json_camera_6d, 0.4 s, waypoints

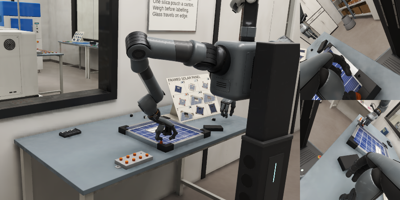R 486 90 1971, -4 97 24, -77 13 -62, 39, tips 17 19 124, 26 75 125, 6 74 125, -13 40 66. L 77 200 1586, -4 97 25, -88 9 -47, 20, tips 17 -21 108, 26 -71 109, 6 -44 74, -13 -40 66. Base. Camera 620, 4 -97 -24
{"right": {"position": [0.486, 0.090, 1.971], "rotation": [0.635, 0.213, -0.743, -0.772, 0.126, -0.623], "gripper": 0.039, "thumb": [0.017, 0.019, 0.124], "index": [0.026, 0.075, 0.125], "middle": [0.006, 0.074, 0.125], "ring": [-0.013, 0.040, 0.066]}, "left": {"position": [0.077, 0.200, 1.586], "rotation": [0.477, 0.235, -0.847, -0.878, 0.086, -0.470], "gripper": 0.020, "thumb": [0.017, -0.021, 0.108], "index": [0.026, -0.071, 0.109], "middle": [0.006, -0.044, 0.074], "ring": [-0.013, -0.040, 0.066]}, "base": [0.000, 0.000, 0.000]}

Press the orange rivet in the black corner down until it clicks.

{"right": {"position": [0.486, 0.090, 1.970], "rotation": [0.635, 0.209, -0.744, -0.772, 0.126, -0.624], "gripper": 0.040, "thumb": [0.017, 0.019, 0.124], "index": [0.026, 0.074, 0.125], "middle": [0.006, 0.074, 0.125], "ring": [-0.013, 0.041, 0.066]}, "left": {"position": [0.075, 0.218, 1.590], "rotation": [0.477, 0.234, -0.847, -0.878, 0.087, -0.471], "gripper": 0.020, "thumb": [0.017, -0.021, 0.108], "index": [0.026, -0.071, 0.109], "middle": [0.006, -0.044, 0.075], "ring": [-0.013, -0.040, 0.066]}, "base": [0.000, 0.000, -0.001]}
